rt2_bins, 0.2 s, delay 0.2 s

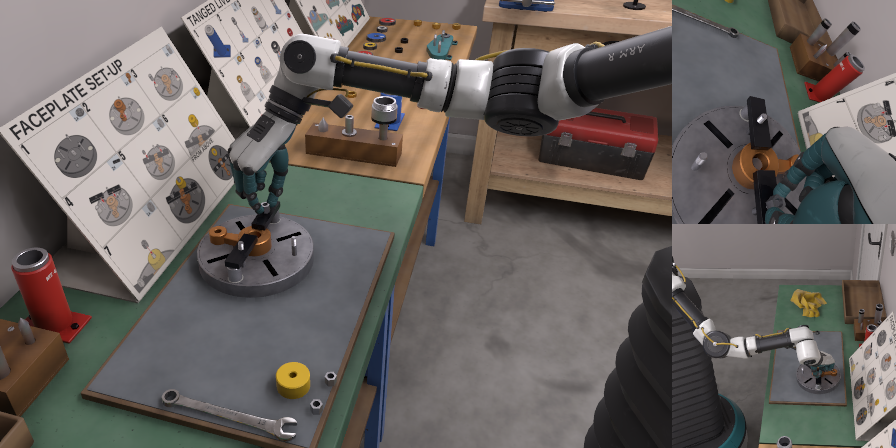R 476 -548 90, -1 -1 -100, 87 49 -1, 1, tips 15 36 123, 16 59 126, 7 44 72, -10 40 64, -21 39 58. Base. Camera 520 268 633, -15 -80 -58, -98 19 0

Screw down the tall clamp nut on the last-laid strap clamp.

0 128 128 128 128 127 70 255 128 128 128 128 128 128 128 128 127 128 128 127 128 128 128 128 128 128
